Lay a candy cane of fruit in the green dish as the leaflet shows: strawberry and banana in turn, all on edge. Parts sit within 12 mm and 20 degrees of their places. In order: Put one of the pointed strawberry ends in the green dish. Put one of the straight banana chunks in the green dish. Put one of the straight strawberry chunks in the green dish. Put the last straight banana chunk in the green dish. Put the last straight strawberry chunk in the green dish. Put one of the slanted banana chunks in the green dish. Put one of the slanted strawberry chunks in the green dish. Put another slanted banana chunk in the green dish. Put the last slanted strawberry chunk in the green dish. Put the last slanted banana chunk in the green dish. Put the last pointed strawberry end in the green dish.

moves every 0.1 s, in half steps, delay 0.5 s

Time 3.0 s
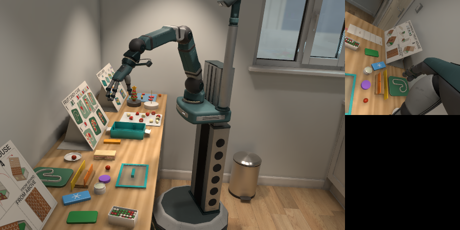C521 R447606570500600500439500421096t515488623i521606624m504606625e515545665

B500500514
B500500523
B500500532
R502500500 B500500539
B500500546
R502498499 B500500553
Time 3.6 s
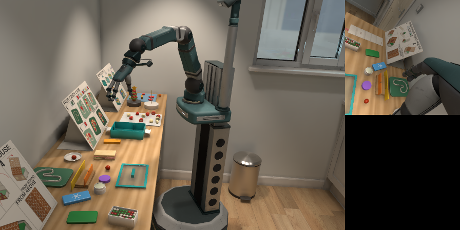C521 R448606569500600500440500420096t515488623i521606624m504606625e516545665

B500500560
B500500565
B500500569
B500500574
R502500500 B500500577
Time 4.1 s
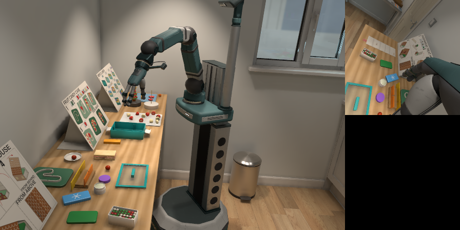C521 R471606554500600500454500411096t515488623i521606624m504606625e522545659

B500500579
B500500582
B500500583
B500500582
B500500582
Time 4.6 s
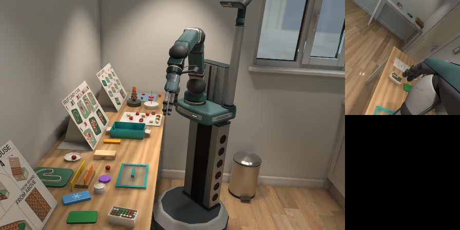C521 R509606538500600500476500403096t515488623i521606624m504606625e532545654

B500500580
B500500578
B500500574
B500500570
B500500564
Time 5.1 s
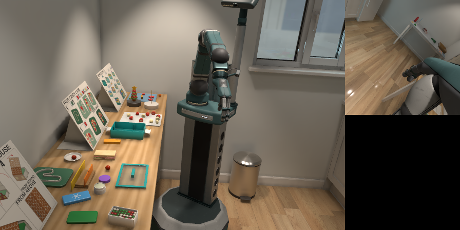C521 R561606532500600500507500400096t515488623i521606624m504606625e547545649

B500500559
B500500553
R498500500 B500500546
B500500538
B500500531
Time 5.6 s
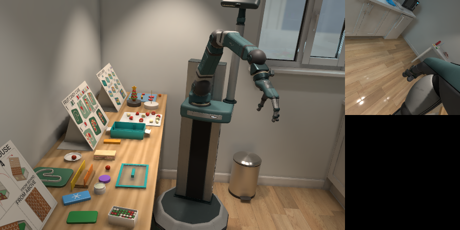C521 R607606541500600500535500406096t515488623i521606624m504606625e562545650

B500500523
R498498500 B500500514
B500500506
B505500501
R500500500 B515500499
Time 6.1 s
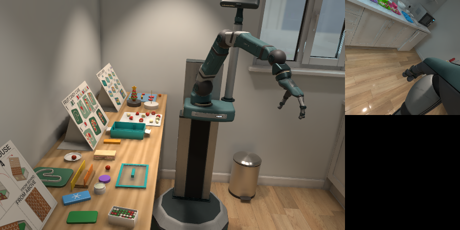C521 R635606553500600500551500414096t515488623i521606624m504606625e571545652

B528500499
B539500500
B548500500
B555500500
B560500500
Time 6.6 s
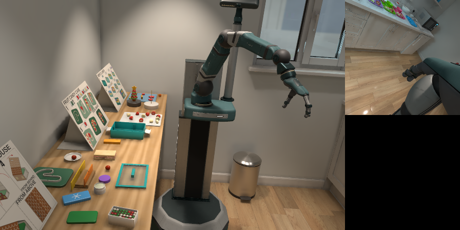C521 R640605555500600500554500416096t515488623i521606624m504606625e574545652

B564500500
B565500500
B565500500
B561500500
B555500500
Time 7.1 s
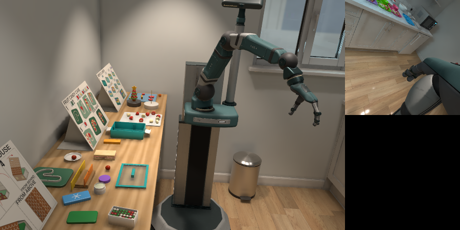C521 R639605530500600500554500416096t515488623i521606624m504606625e573545630

B547500500
B538500500
B527500500
B516500500
B506500499
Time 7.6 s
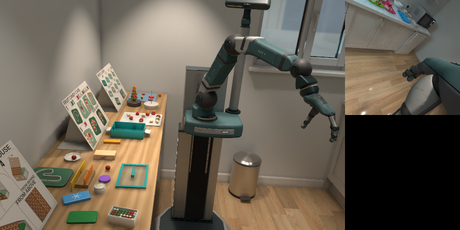C521 R638606495500600500554500416096t515488623i521606624m504606625e572545596

B501500495
B501500489
B503500481
B505500474
R499500498 B506500468
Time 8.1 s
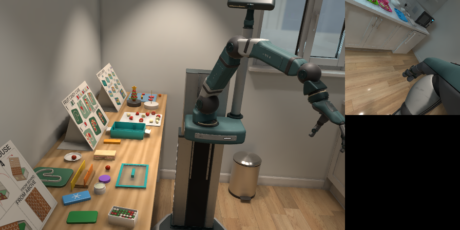C521 R638606480500600500554500416096t515488623i521606624m504606625e572545577

R498500500 B507500462
B508500456
R498500500 B509500450
B510499445
R498500500 B511499439
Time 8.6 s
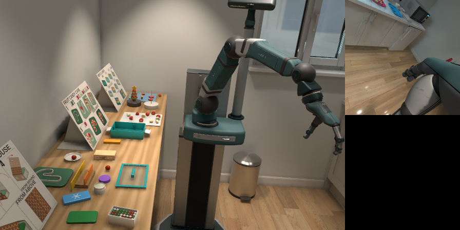C521 R628605473500600500548500412096t515488623i521606624m504606625e569545575

B512499436
B513499432
B514499428
B514499424
B514499422
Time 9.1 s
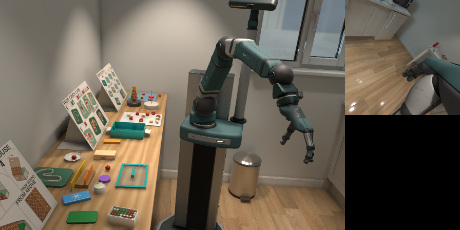C521 R598606457500600500531500405096t515488623i521606624m504606625e559545568

R498498501 B515499419
B516499417
B516499416
B516499415
B516499416
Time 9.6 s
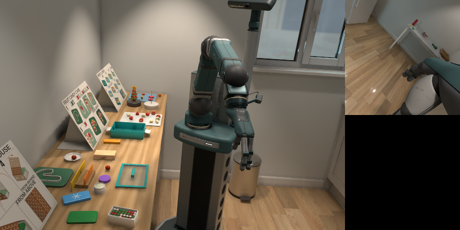C521 R549606443500600500504500400096t515488623i521606624m504606625e543545561

B515498416
B515498417
R500500502 B515498419
B515499423
B514499424
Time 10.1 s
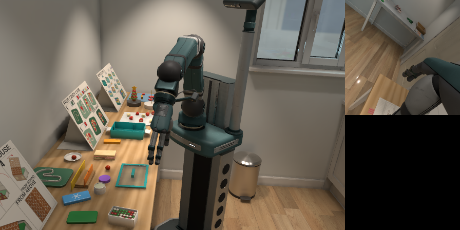C521 R491605444500600500473500404096t515488623i521606624m504606625e522545558

B514499426
B513499430
B512499435
B511499440
B510499444
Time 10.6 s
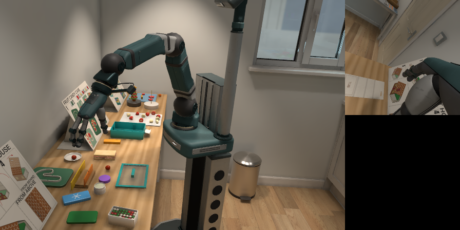C521 R437606463500600500445500417096t515488623i521606624m504606625e501545562

R500500500 B509499450
B508499455
B508499461
B506499468
R500500500 B505499474
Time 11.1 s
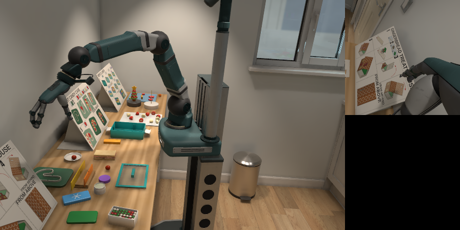C521 R400606490500600500426500433096t515488623i521606624m504606625e486545570

B503499480
B502499487
R502500499 B501499494
hold
hold
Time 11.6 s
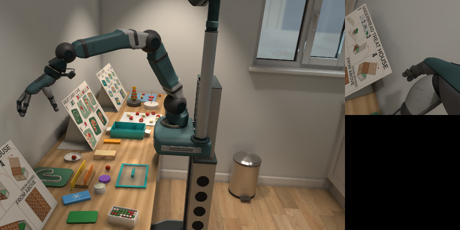C521 R380606510500600500417500445096t515488623i521606624m504606625e477545577

hold
B500500500
Ri499500500m500490500
Ri497500500m500466493
Ri495500500m501445471
Ri495500500m502452457
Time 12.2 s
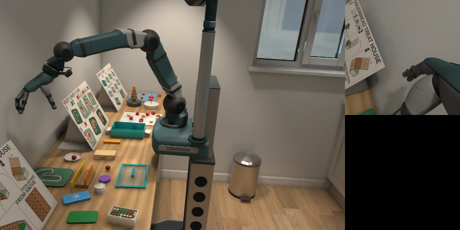C521 R377606515500600500415500448096t515488623i521606624m504606625e475545579

Rm502474462
hold
hold
Rm500500495
hold
hold
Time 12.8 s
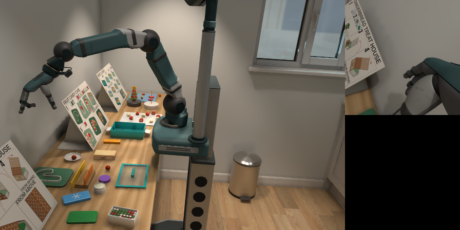C521 R377606515500600500415500448075t515488623i516605624m505551598e475545579

hold
hold
hold
hold
hold
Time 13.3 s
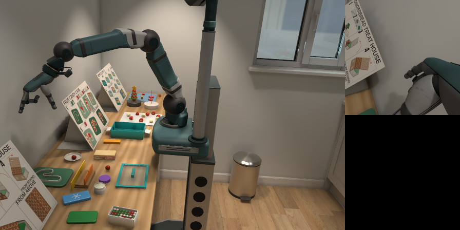C521 R377606515500600500415500448072t515488623i515605624m506544575e475545579

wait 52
R501510504
R500524508500502498500
R498548516503502497500
R499568522503504495500
R499586531504506493500
R498596534504506493500
R498602534504506493500
R498604534504506491500
R498602536504506491500
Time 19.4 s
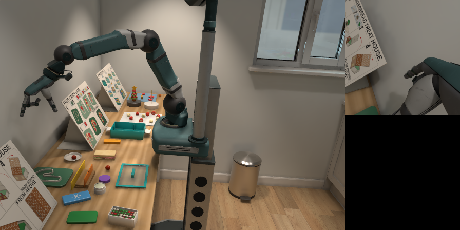C521 R377611517501600501414502448072t515488623i515605624m506544575e475545579

R498600536504506493500
R500602537504506493500
R498600536504506493500
R497590532504504493500
R499578529504504493500
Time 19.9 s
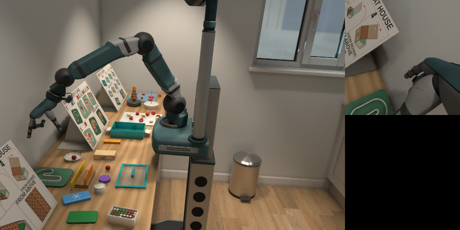C521 R377637525509599504412510454072t515488623i515605624m506544575e468548578

R499554520
R499532512500502498500
R499514506
hold
R500500502
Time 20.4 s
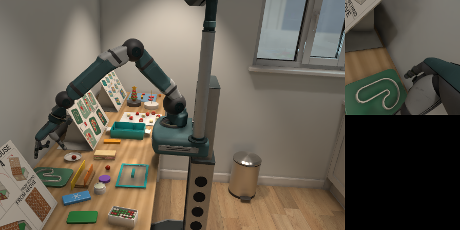C521 R377664535517598508411518459072t515488623i515605624m506544575e458556576

hold
hold
hold
hold
hold
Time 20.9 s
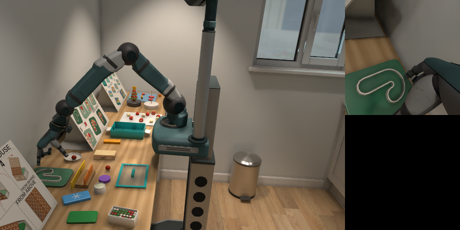C521 R377673538519598508410521461072t515488623i515605624m506544575e454559576

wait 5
R500508500
R500516500
R500528500
R500536500
R500536500
R500532500
R504524501
R504514499
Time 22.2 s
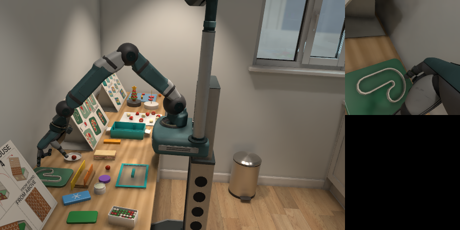C521 R377674538519598508410521461072t515488623i515605624m506544575e453560575

R506506499
R508502500
R512500501
R514500501500498500500
R514500501
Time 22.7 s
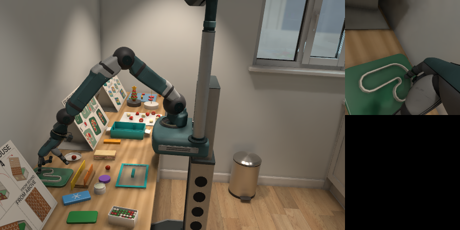C521 R377683538519598508410521461072t515488623i515605624m506544575e450564574

R515500499
R516500500
R516502500500498498500i501496502
R515502499i502494502
R512504501i502494503
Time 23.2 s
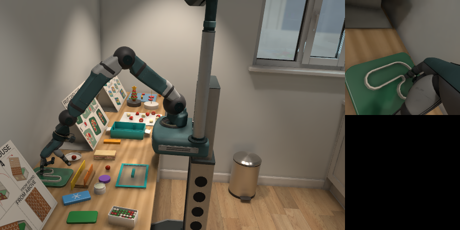C521 R380684538519598508411521460072t515488623i515607623m506544575e451564574

R508504500i502495502
Ri502495502
R504504499
hold
Ri502493503
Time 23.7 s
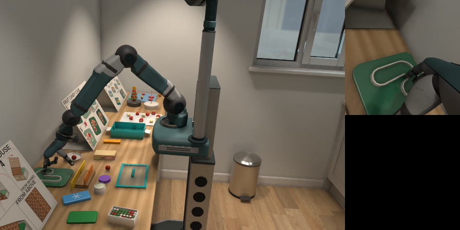C521 R383684538518598508411520459073t515488623i514608623m506544575e452562574

hold
Rt500505501i501495502
R504500501t500512501i500499500
R504494501t500513501i500501500
R500478500t500511498
R500464500t500510493
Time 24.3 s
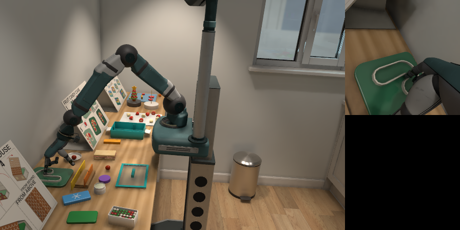C521 R384684538518598508411520459073t515488623i515607623m506544575e453561574

R500456500t500513484
R500446500t501510485
R500420500t501509489
R501394502t501509495i500482502m500500499
R507388512500502500500t501503498i500494501
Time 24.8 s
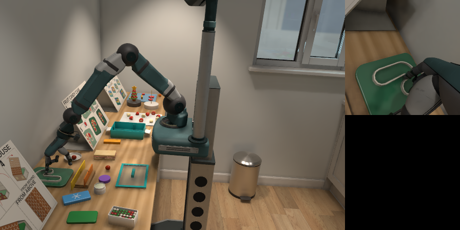C521 R384680538519598508411521459055t515504623i515604624m506544575e454560574

R516396526500504498500t500501500i500489498
R533420551501510496500i500492491
R548444575499514496500i500488487m500500501
R562466595499520496500i501489485
R570482607499524494500i501491492
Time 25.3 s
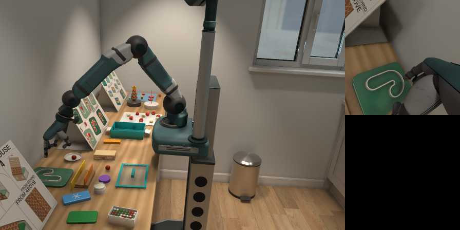C521 R385659538519598508411521459034t516520606i515594626m506544574e463552578

R570490613499526494500t501508498i501493501m500500498
R572492615499528494500t500500499i500499499m500500499
R572492615499532494500t500498500i500501497m500500501
R571492617499534494500m500500501
R571496617500536492500i500497498
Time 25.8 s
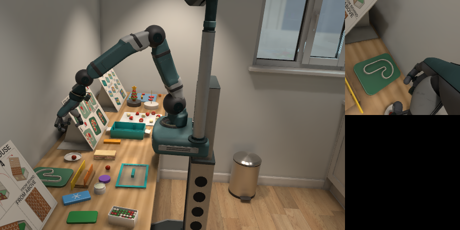C521 R399642559523597504406523473025t516520607i516577610m506544575e485539592

R571498619500540492500i500498499
R571496619499544494500i500499500
R573498620499546496500
R574500622499550496500
R574500622497552493500
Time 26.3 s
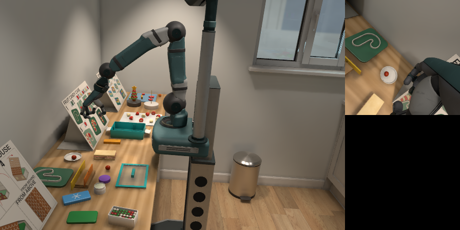C521 R416640585527596496404527499024t516520606i517575608m506544574e503536599

R571502626497556493500
R571506626497558495500
R576506624497558495500
R580504623497558497500
R582504624499558498500
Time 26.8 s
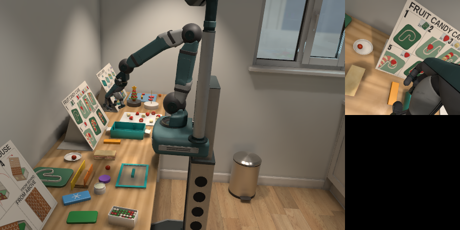C521 R436639614526595482413532538024t516520606i516574608m506544574e522537596

R582508624499556498500
R582510624497554497500
R582510624497550497500
R584512624496546499500
R583512620498544500500
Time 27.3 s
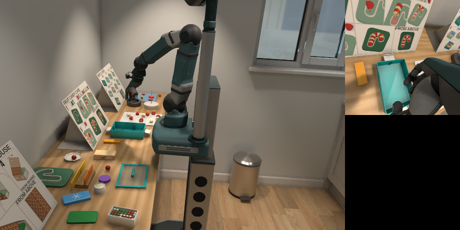C521 R453640643516593466446537576024t516520606i516574608m506544574e521537589

R575514608498538500500
R566512594498530500500
R550510567500520500500
R532508540500512500500
R518504521
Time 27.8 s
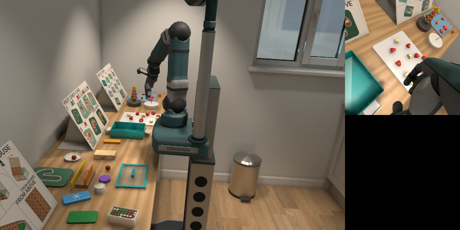C521 R472642674499591458488541590024t516520606i516574608m506544574e508536599

hold
hold
hold
R492524508498496500500
R480552522497490497500
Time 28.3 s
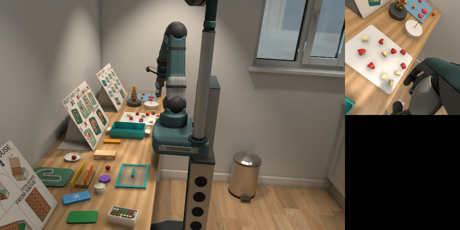C521 R483644692490590457507543590024t516520606i516574608m506544574e505537614

R462580547495480497500
R448594566493474496500
R432584581491468494500
R423564591489464493500
R419544594489464493500
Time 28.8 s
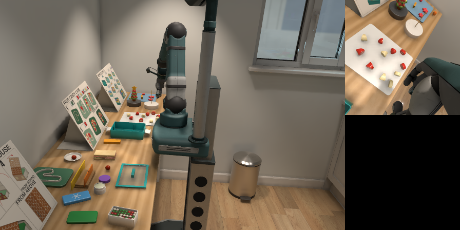C521 R483648694491590456505544590024t516520606i516574608m506544574e505538617

R419532592491464496500
R427534584491468496500
R438540572493474496500
R455536551495482497500
R472526531498488500500
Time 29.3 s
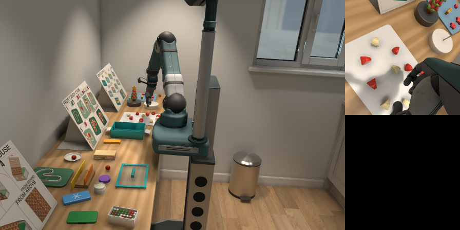C521 R467668714510585448483553583024t516520606i516574608m506544574e494552647

R487512513500494500500
hold
hold
hold
Rt504495508
